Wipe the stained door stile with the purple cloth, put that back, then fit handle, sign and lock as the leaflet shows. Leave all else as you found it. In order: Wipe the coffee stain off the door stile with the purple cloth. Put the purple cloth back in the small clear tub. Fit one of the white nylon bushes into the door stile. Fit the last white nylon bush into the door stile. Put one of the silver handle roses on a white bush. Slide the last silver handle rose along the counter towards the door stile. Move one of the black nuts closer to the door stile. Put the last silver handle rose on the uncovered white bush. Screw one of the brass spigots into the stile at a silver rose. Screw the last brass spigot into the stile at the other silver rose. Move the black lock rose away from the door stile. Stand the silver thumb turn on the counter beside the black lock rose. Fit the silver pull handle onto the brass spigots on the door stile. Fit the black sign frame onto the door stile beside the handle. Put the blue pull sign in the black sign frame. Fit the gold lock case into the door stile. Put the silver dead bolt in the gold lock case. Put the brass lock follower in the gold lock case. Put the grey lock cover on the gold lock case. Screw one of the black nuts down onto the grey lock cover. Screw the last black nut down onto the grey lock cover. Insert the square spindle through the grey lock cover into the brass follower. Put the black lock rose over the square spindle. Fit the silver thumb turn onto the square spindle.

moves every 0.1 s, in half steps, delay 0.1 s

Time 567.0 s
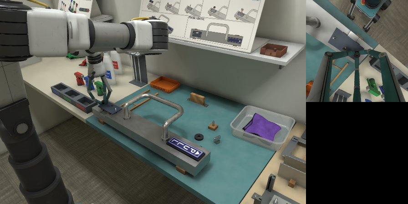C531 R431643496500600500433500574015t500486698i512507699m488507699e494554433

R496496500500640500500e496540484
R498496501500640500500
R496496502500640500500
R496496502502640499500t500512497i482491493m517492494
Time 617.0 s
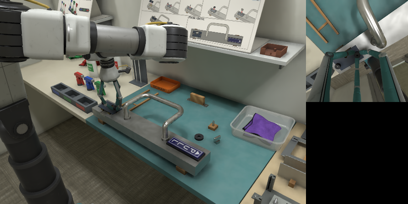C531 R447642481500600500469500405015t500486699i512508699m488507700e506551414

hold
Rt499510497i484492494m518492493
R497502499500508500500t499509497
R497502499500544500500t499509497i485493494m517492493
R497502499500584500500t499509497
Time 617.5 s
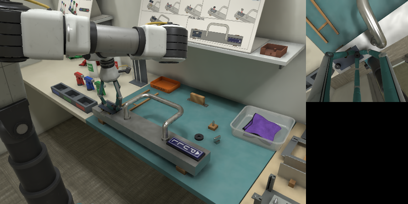C531 R447642481500600500467500406016t500486699i512508699m488507700e506551414

R497502499500616500500
R497502499500630500500i483494494m516490493e492536486
R497502499499636498500t499511497i480493493m518488493
R497502499500638500500m518488492
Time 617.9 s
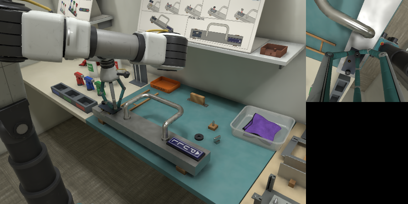C531 R447642481500600500419500442016t500486699i514506699m489508699e506556412

R497502499500638500500t499511496i479494492
R497502499500638500500m517488492
R498500501500638500500i480495493m517488493
R498500501500638500500t500512496i479494492m519487491
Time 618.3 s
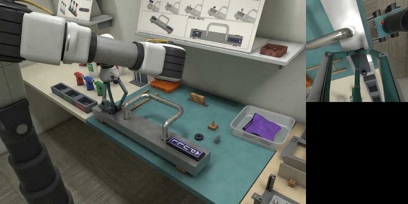C531 R447642481500600500401500514015t500486699i513507699m488508699e504563410

R498500501500638500500t500514496i477493492m521487491
R498500501500638500500i476493491e482542485
R498500501500638500500t500514495m521486490
R498500501500638500500i477493491m521487491
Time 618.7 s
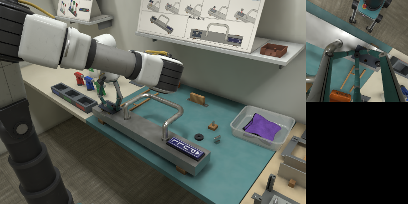C531 R447642481500600500447500585015t500486699i513507699m488507699e500572407

R498500501500638500500
R498500501500638500500
R498500501500638500500
R498500501500638500500e474540487
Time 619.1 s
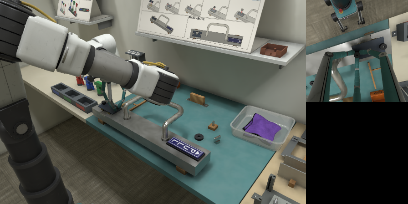C531 R447642481500600500512500599015t500486699i513507699m488507699e497578405

R498500501500636500500e487520493
R498500501500636500500e498504496
R498500501500636500500e499502498
R498500501500636500500e499502498
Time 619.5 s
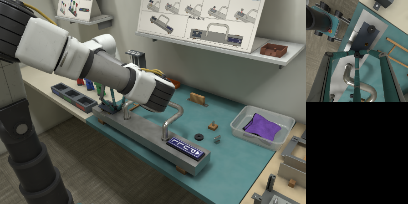C531 R447643481500600500584500555015t500486699i512507699m488507699e494583404

R498500501500636500500e495506496
R498500501500630500500i477494492m521486491
R498500501500594500500
hold
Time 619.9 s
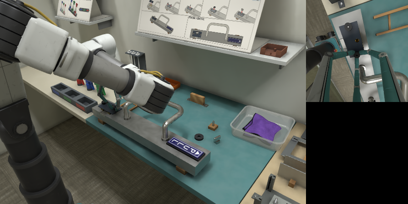C531 R447643481500600500600500492015t500486699i511507698m487506699e493584403

hold
Ri480492492m524488490
hold
Rt499514496i482488492m525492490
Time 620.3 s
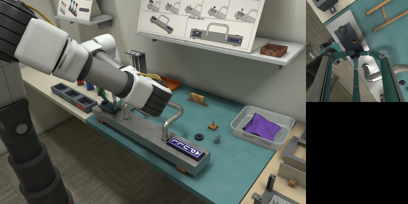C531 R447643481500600500598500478015t500486698i509510698m486504699e491586403

Rt500507498i491494497m513496496
R497500499t500499500i499500500m500500501
Ri501501500m499500500
Rt500499500i501501500m499501500
Rt500498500i502501500m499501500
Rt500497500i502501500m498502500
Rt500494500i506502500m495505500
Ri506501500m496505499
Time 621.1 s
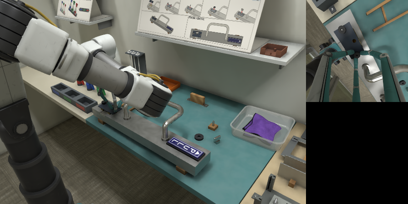C531 R447643481500600500598500478023t500482699i513512699m482506700e491586403

Ri505500501m498504500
Ri503499501m500502500
R497498499500478500500
R497498499500436500500i501499500m501501500e523470505
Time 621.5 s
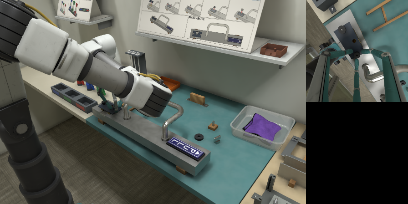C531 R447643481500600500598500479033t500478699i519512700m480511700e491586403

R497498499500396500500
R498498501500372500500
R497498499500362500500
R497498499500360500500e532446512
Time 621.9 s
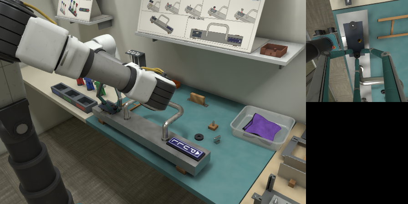C531 R447643481500600500594500534032t500478699i520511700m480512700e496579405

R497498499500360500500
R498498501500362500500
R497498499500362500500
R497498499500360500500e524448514
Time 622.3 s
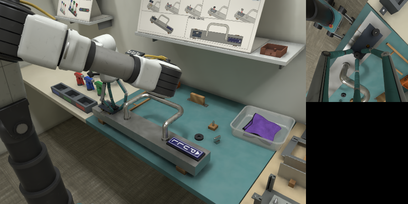C531 R447643481500600500551500586032t500478699i520511700m480512700e500573406

R497498499500360500500
R498498501500360500500
R498498501500360500500
R497498499500360500500
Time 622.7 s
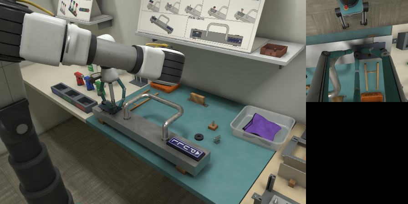C531 R447643481500600500474500597032t500478699i520511700m480512700e503565409

R497498499500360500500
R497498499500360500500e512452514
R497498499500360500500
R498498501500360500500
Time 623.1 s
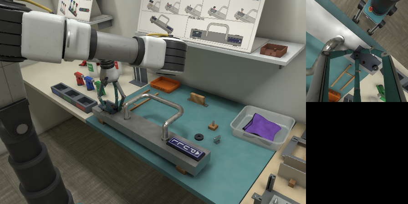C531 R447643481500600500413500549032t500478699i520511700m480512700e505558411

R497498499500360500500
R497498499500360500500
R496496500500360500500
R496498500500360500500e504458516
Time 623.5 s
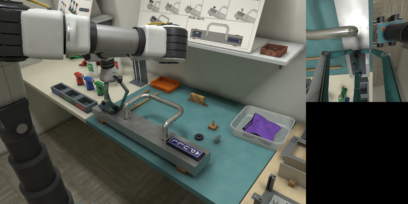C531 R447643481500600500404500473032t500478699i520511700m480512700e506551414

R498498501500362500500
R498498501502362499500
R499498498502360499500
R497498499500360500500
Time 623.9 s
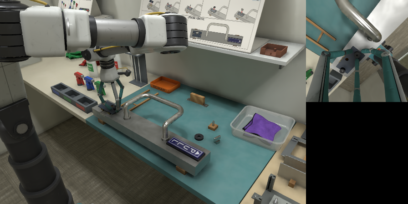C531 R447643481500600500460500408032t500478699i520511700m480512700e507543417

R497498499500360500500e500456516
R497498499500360500500
R498498501500384500500
R497496499500426500500
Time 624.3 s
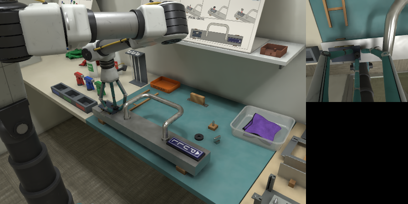C531 R447643481500600500538500407032t500478699i520511700m480512700e506536420

R497498499
hold
hold
hold
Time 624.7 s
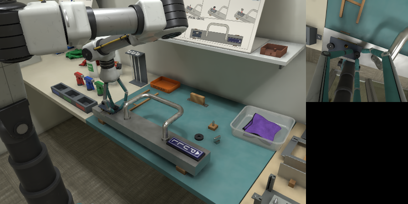C531 R447643481500600500558500418032t500478699i520511700m480512700e506535421

Rt500501501i497498500m503498500
Rt500507501i495497500m505497500
Rt500504500
Rt500506500i495497500m505497500
Rt500503499i497498499m503498499
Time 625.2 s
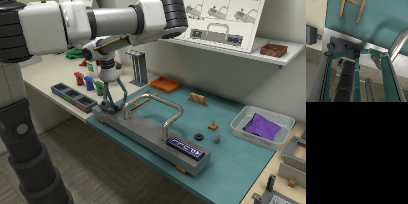C531 R447643481500600500558500418022t500483700i515509700m485509700e506535421

Rt500508498i491495497m509495497
R497498499500506500500t500512495i485491493m515491493
R497498499500544500500t500515495i481489492m519489492
R497498499500586500500t500515495i481489492m519489492
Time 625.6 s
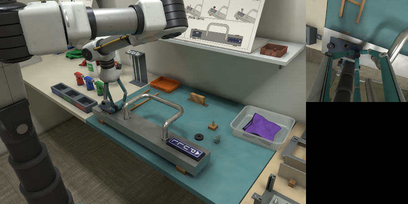C531 R447643481500600500556500417016t500486699i513507699m487507699e506536421

R498498501500620500500
R498498501499634498500t500514495i480490492
R498498501499638498500
R497498499499640498500e502534483
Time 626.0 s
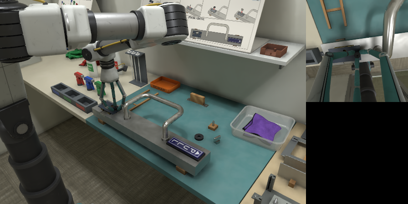C531 R447643481499600500505500400015t500487698i513507699m488507699e507540419

R497496499500640500500
R497496499500640500500
R497498499500640500500
R497498499500640500500
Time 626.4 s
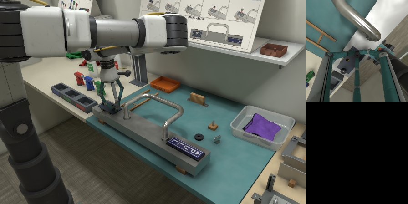C531 R447643481500600500432500426015t500486698i513507699m488507699e507546416

R497496499500640500500
R496496497499640498500
R497496499499640498500e494536485
R496496500500640500500
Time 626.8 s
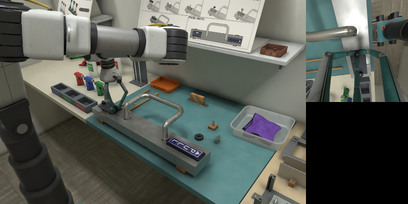C531 R447643481500600500400500497015t500486698i513507699m488507699e506553413

R496496500500640500500
R496496500500640500500
R496496500500640500500
R496496500500640500500e489540483
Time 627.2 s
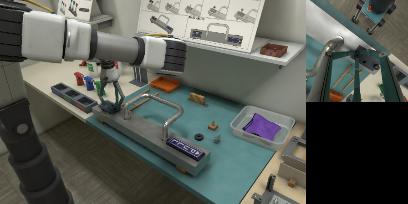C531 R447643481500600500435500576015t500486698i513507699m488507699e504562410

R496496500500640500500
R496496500500640500500
R496496500500640500500
R496496500500640500500
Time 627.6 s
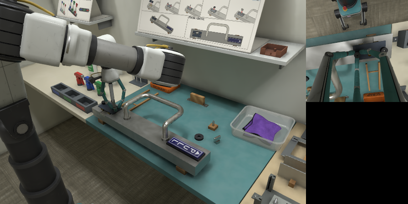C531 R447643481500600500498500600015t500486698i513507699m488507699e502567408

R495496503500640500500e480544484
R495496503499640498500i479490491m518491492
R496496502499640498500
R496496502501640497500
